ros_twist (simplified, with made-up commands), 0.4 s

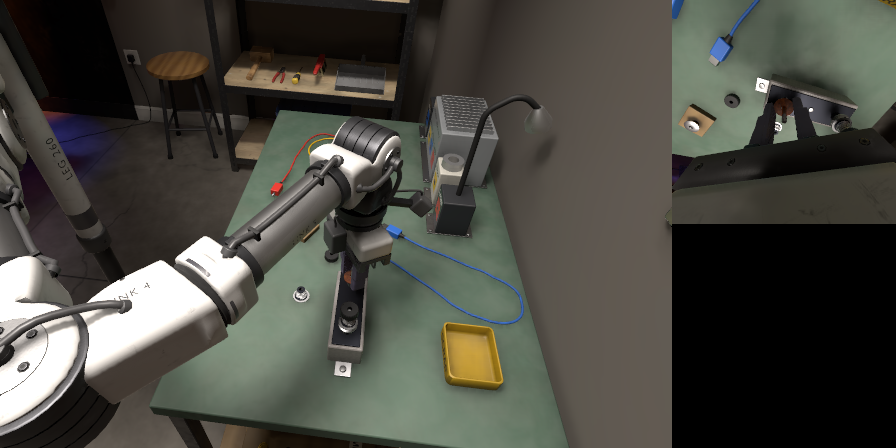R 689 152 928, 0 1 -100, 69 -72 0, 25. Base. Camera 782 -235 1408, -22 69 -69, 94 35 4

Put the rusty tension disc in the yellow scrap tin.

twist: {linear: {x: -0.001, y: 0.000, z: 0.033}, angular: {x: 0.00, y: 0.00, z: 0.00}}
gripper: {position: 0.015}
cmd_vel: {linear: {x: 0.000, y: 0.000}, angular: {z: 0.000}}
